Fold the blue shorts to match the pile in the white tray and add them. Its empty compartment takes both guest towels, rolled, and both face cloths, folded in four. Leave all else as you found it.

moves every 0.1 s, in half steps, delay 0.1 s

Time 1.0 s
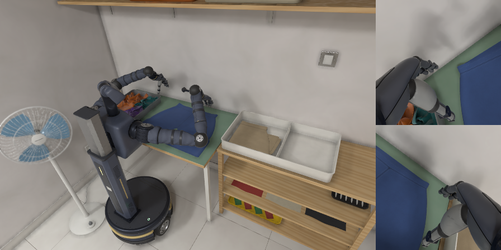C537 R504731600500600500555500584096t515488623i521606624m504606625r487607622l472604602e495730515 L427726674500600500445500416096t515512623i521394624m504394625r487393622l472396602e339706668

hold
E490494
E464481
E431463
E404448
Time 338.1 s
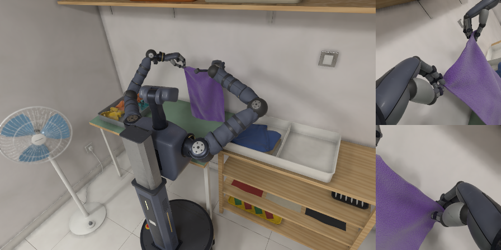C537 R527664594511582557516442580000t515539625i522553626m503550627r487547622l473549609e565662485 L475663629559581504419559494000t515457622i523445625m506450623r490457556l478458551e382698602

hold
hold
R505502515502502499500 L505500515501498497500
R510504530e491498518 L510500530501496497500
R513508546504502499500e491502524 L515502546501494496500
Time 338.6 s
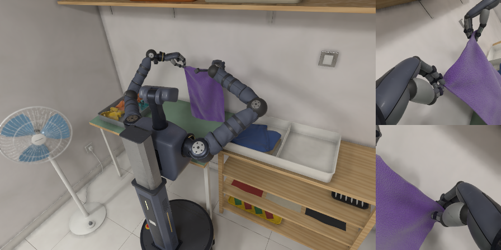C537 R528664596512581557517442579000t515539625i522553626m503550627r487547622l473549609e565662486 L475663631559580505420560494000t515457622i523445625m506450623r490457556l478458551e382698603

R516510554506504500500e492508532 L518504553500494494500
R516516556508504499500e492512534 L518506555500492494500
R517520551508504497500 L517506551503492495500
R515524546508504497500 L515506546503492495500
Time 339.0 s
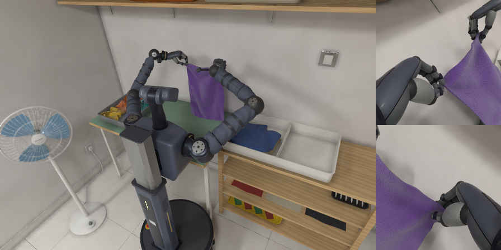C537 R531666608514579560518438576000t515539625i522553626m503550627r487547622l473549609e563663492 L479664642562578508423562490000t515457622i523445625m506450623r490457556l478458551e387698604

R514524542508504497500 L513508540502492493500
R512526536506504498500 L513510538502492493500
R511530532506504498500 L511512534503492495500
R510534530506504500500 L512518530501492496500
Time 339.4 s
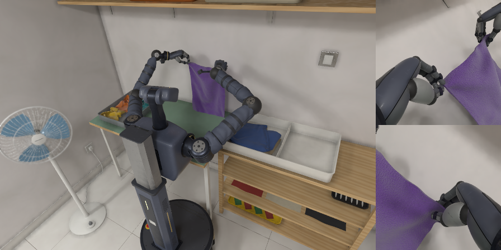C537 R534672616517576563519435573000t515539625i522553626m503550627r487547622l473549609e562667499 L483666651565575512426566486000t515457622i523445625m506450623r490457556l478458551e391699604

R511538528504506499500 L511528526499494498500
R511544526502506499500e496518520 L510540524500494500500
R508552523500506500500e496518518 L509550522500494500500
R505554515 L505552515e489526497
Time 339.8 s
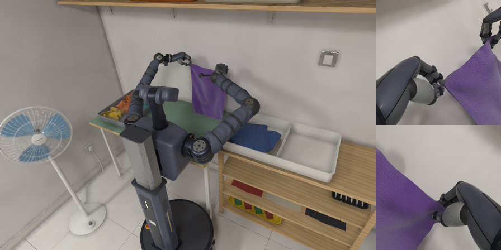C537 R537681623520574564522433571000t515539625i522553626m503550627r487547622l473549609e562672504 L485673657565574515428567483000t515457622i523445625m506449623r490457556l478458551e392702605

R503552508498504501500 L503552508500496500500e482524497
R497548499496506501500 L497548497501496502500
R492546490494504502500 L494546487499498504500
R487544481492504503500 L487544479499500504500
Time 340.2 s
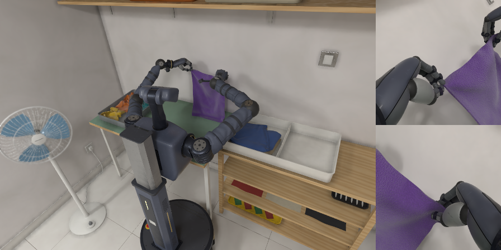C537 R537694623521576561525435572000t515539625i522553626m503550627r487547622l473549609e562678506 L485686658563575517427566481000t515457622i523445625m506449623r490457556l478458551e387710604

R484544476491504503500 L482546472499502504500
R482544472491504503500 L479544469497502505500
R482542470491504503500e503504497 L479542467497500505500
R482542472491504503500e503502497 L481542468497500505500
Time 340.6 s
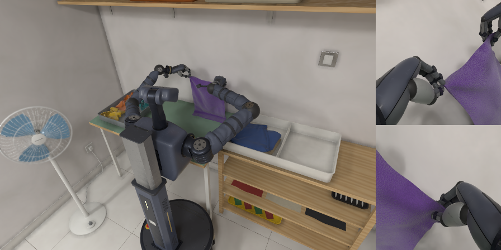C537 R533702618521580556528440575000t515539625i522553626m503550627r487547622l473549609e563680506 L481694652561577516425563481000t515457622i523445625m506449623r490457556l478458551e381714602

R483540474491504503500e502504499 L481542468498500507500
R481540475491504505500e503508501 L482542470499500509500
R483540474489502506500e501508502 L482540472497500509500
R483538474489502504500e501506502 L482538470496502508500
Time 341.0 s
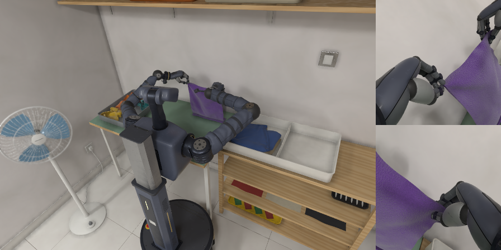C537 R529711612520584550532446578000t515539625i522553626m503550627r487547622l473549609e564681506 L477704646557581516422559480000t515457622i523445624m506449623r490457556l478458551e372717598

R483538474489504504500e499508504 L481540468497502509500
R480538473489504504500e499506504 L481538468497500509500
R480538473489502504500e501506502 L481538468497500509500
R480536473489502506500e501506502 L481538468499500509500
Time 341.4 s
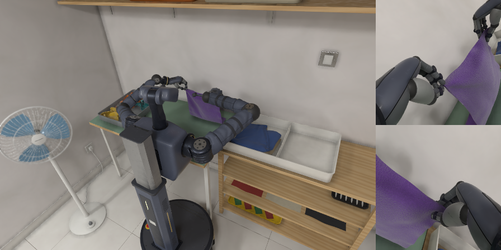C537 R525720606519588543536453581000t515539625i522553626m503550627r487547622l473549609e564683507 L473712639552585514418553479000t515457622i523445624m506449623r490457556l478458551e365717595

R482536472489504506500 L481538468499500509500
R482536472489504504500 L481538468497500509500
R480538473489502504500 L482540470497502509500
R481538475489502506500 L482540470497502509500
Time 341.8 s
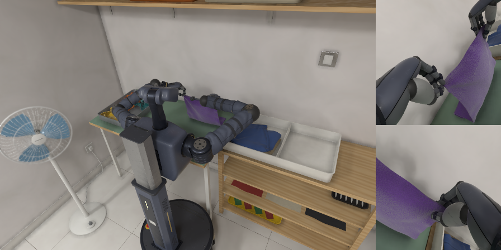C537 R521728600516592535539461584000t515539625i522553626m503550627r487547622l473549609e564684507 L468721632546588512415547478000t515457622i523445624m506449623r490457556l478458551e359717591

R483538474487504506500 L482540470497500509500
R483538474487502506500e494506508 L482538470497500509500
R483536474487502506500 L482538470497500509500
R483536474487502506500 L482540470497500509500
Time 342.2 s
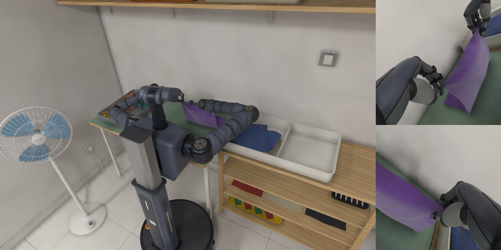C537 R517738594512596526543472586000t515539625i522553626m503550627r487547622l473549609e563687509 L463731625539592510411540477000t515457622i523445624m506450623r490457556l478458551e352716587

R483538474487502506500 L481542468497500509500
R484538476487502506500 L482540470497500509500
R484538476485502507500 L482540472497500509500
R484536476485502507500 L482540470497500509500
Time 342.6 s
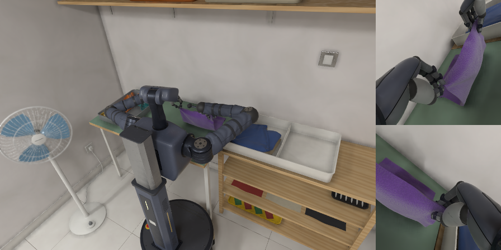C537 R513745589508598517545481587000t515539625i522553626m503550627r487547622l473549609e563690510 L460739619533594509409534476000t515457622i523445624m506450623r490457556l478458551e348715584

R484538476487502506500e494508508 L482540470499500509500
R484538476487502506500 L484540470499502509500
R484536478487502506500 L482538472497500509500
R488528483489502504500 L486532477496500508500
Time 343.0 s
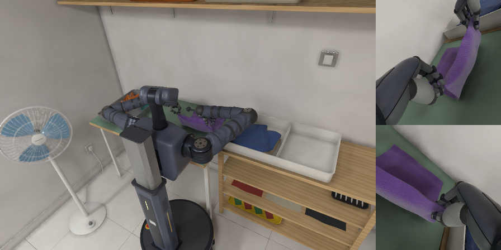C537 R510753583503600507547492588000t515539625i522553626m503550627r487547622l473549609e562693511 L456748613527596507407528476000t515457622i523445624m506450623r490457556l478458551e345714581

R493520485492502503500 L491522484499500504500
hold
R499502498 L499502498501500502500
hold
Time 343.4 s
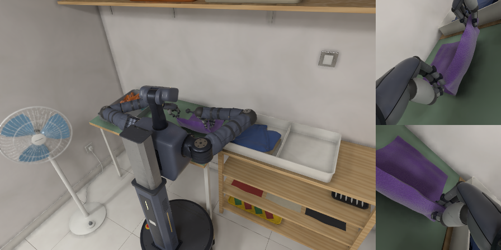C537 R508757580502600503548497588000t515539625i522553626m503550627r487547622l473549609e562695512 L454752610524597507406525476000t515457622i523445624m506450623r490457556l478458551e343713579

hold
hold
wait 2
E500502
E496517
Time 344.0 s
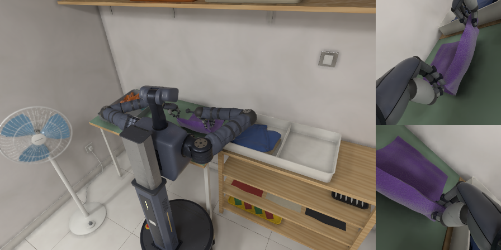C537 R508757581502600503548497588000t515539625i522553626m503550627r487547622l473549609e562695512 L454752610523597507406524476000t515457622i523445624m506450623r490457556l478458551e343713579

E489539
E484556
E485553
hold
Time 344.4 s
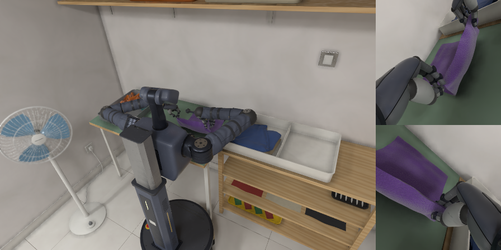C537 R508757581502600503548497588000t515539625i522553626m503550627r487547622l473549609e562695512 L454752610523597507406524476000t515457622i523445624m506450623r490457556l478458551e343713579

hold
hold
hold
hold
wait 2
